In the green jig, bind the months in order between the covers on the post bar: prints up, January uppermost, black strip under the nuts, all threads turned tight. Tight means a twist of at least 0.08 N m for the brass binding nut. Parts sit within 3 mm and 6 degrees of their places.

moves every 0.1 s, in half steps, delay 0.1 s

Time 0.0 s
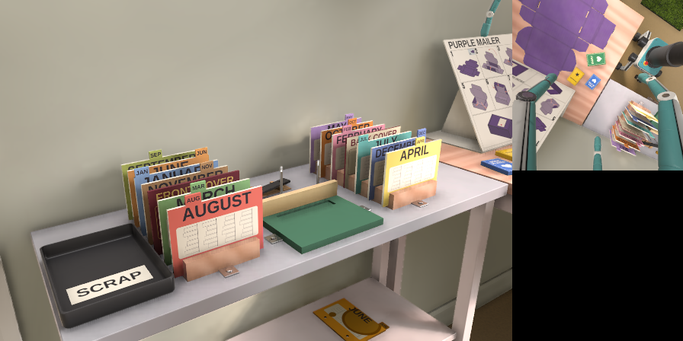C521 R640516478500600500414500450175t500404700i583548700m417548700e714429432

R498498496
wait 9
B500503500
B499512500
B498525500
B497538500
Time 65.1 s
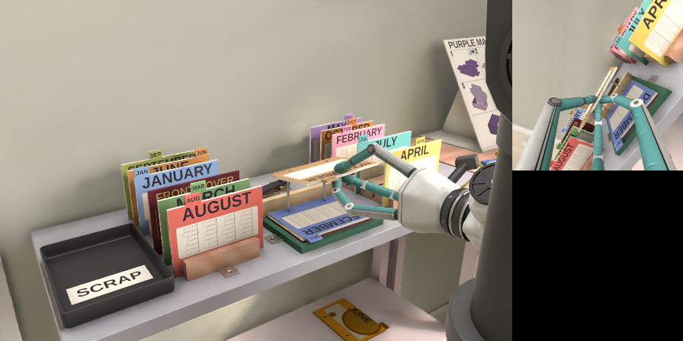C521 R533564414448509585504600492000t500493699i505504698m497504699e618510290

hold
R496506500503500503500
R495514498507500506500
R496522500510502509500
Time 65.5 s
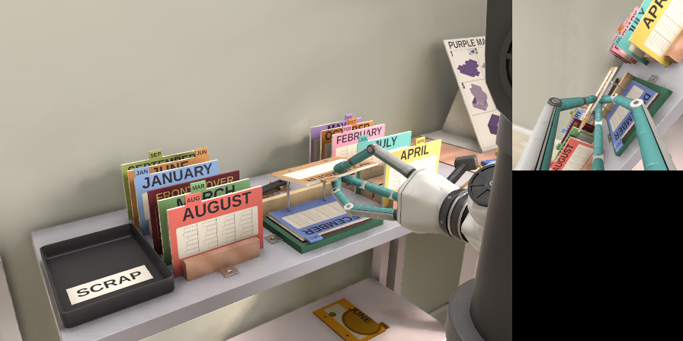C521 R532564414448508585504600493000t500493699i505504698m497504699e619511291

R497526499509502509500
R497526499
R497528499500500500500
R497536499493500494500
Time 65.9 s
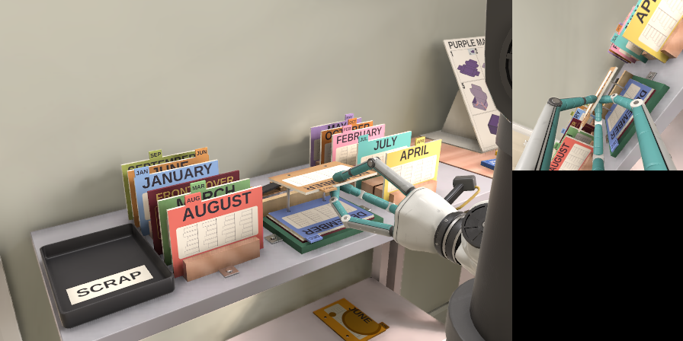C521 R532568414449501586499600498000t500493699i505504698m497504699e621513299

R498548501485500491500
R498552501482500488500
R498548501482500488500
R497532499
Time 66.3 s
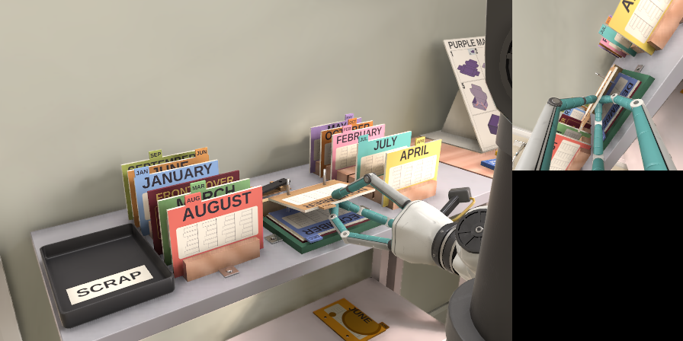C521 R532577415449510585504599490000t500493699i505504698m497504699e619514299

hold
hold
hold
hold
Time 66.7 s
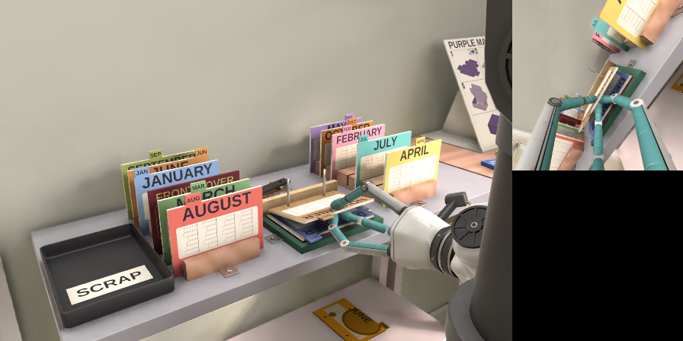C521 R532580415449515585506599486000t500493699i505504698m497504699e616514297

Rt500515494i484490492m516489492
Rt500505499i494496498m506496498
Rt500499500i501500500m499500500
Rt500499500i501500500m499500500
Rt500499499i501501499m499501499
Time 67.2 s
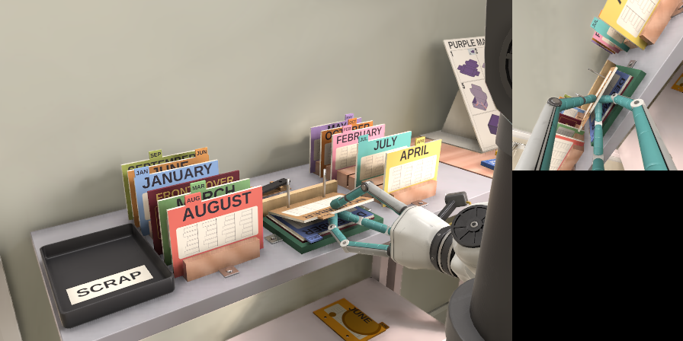C521 R532580415449515585506599486003t500490700i506505699m495505699e616514297

Rt500499500i502501500m498501500
Rt500495500i504502500m494503500
Rt500495500i505502501m493502500
Rt500497500
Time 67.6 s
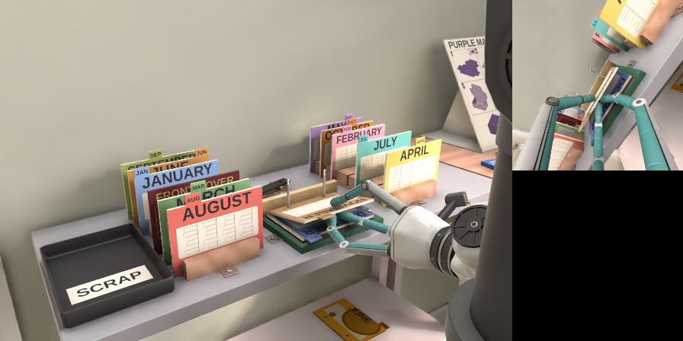C521 R532580415449515585506599486011t500487699i509507699m491507699e616514297

hold
Ri502500500
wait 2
R502500495
R505500487
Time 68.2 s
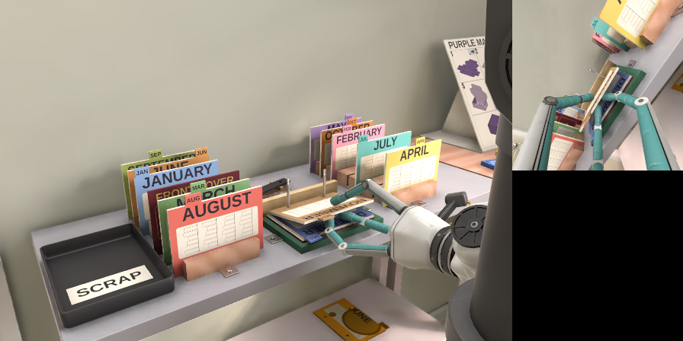C521 R532580415449515585506599486017t500485699i513507699m488508699e616514297

R515500474
R521496464e520482480
R526488460e525476473
R522476462501498497500e529472472
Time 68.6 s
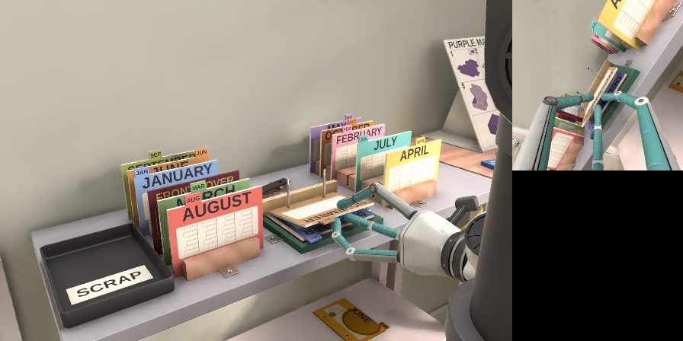C521 R535580410449515585506599486017t500485699i513507699m487508699e618513295

R515458480505492491500e534474478
R505442502508484483500e533476485
R496430526512476477500e532484499
R488426542514472472500e529490511
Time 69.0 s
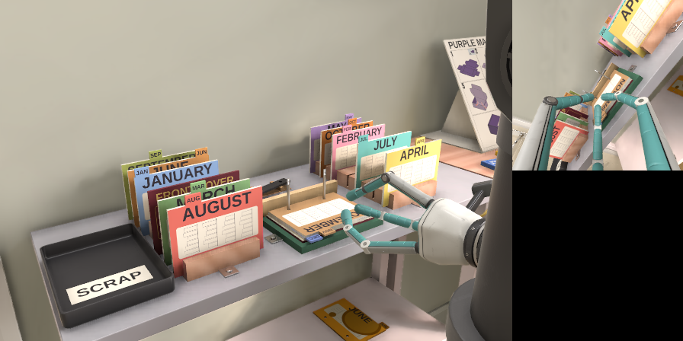C521 R537573407446516582513599489017t500485699i513507699m487508699e623508290

R485426550517470468500e531496526
R484428553518468468500t500498500i502501500m498501500e532500538
R484430553518466468500
R485434555517466468500
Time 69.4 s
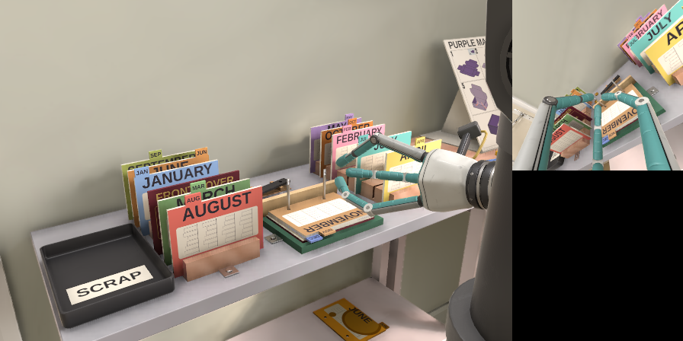C521 R534561415435520573531595502019t500484699i514508699m486508699e627507293

R488436556517468468500
R487440554517468468500
R488444551518468468500
R488446551518466466500
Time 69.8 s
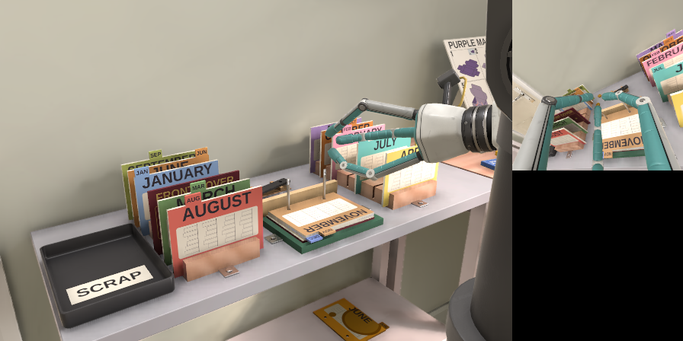C521 R532552423426526562546587518021t500483699i515508699m486509699e634508304

R490452551516466467500
R492456550516466467500
R493462549516468467500
R493462549517468468500
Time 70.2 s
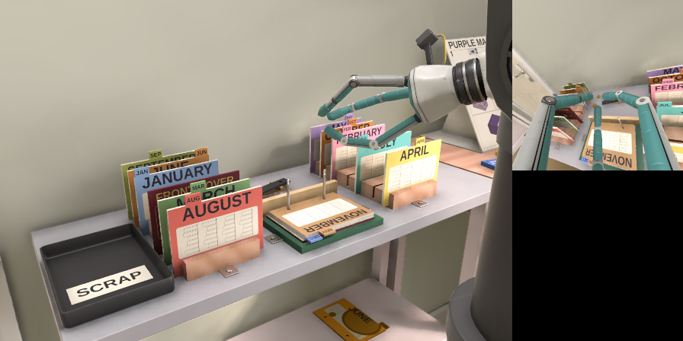C521 R530545431421536550557574536021t500483699i515508699m486509699e645505323

R493466547515466469500
R493470547514466467500
R494476546514466467500
R498480545516466467500
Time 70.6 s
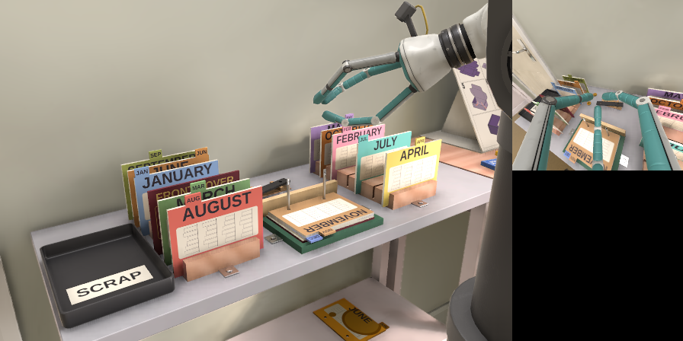C521 R530540439420547538560559553021t500483699i515508699m486509699e654495347

R500484544514466467500
R502488543514466467500
R503492545514466467500
R506494543514466467500
